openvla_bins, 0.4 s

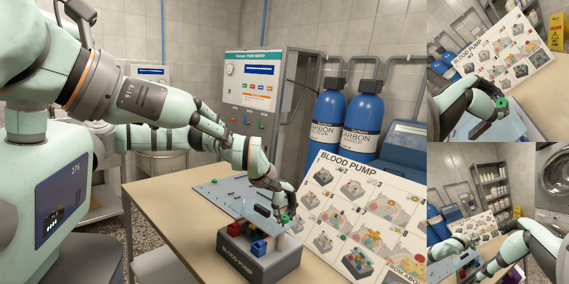R -32 -15 326, 19 32 93, 95 17 -25, 81, tips 13 -10 103, 18 89 104, 3 90 105. L 172 183 621, 8 98 18, -82 17 -55, 18, tips 13 -25 104, 20 -55 105, 5 -55 105. Base. Camera 516, 5 -96 -28

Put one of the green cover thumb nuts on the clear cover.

128 128 128 128 128 128 255 128 128 128 128 128 128 128 128 128 128 133 130 128 128 128 9 128 128 128 128 128 128 128 128 128 128 128 128
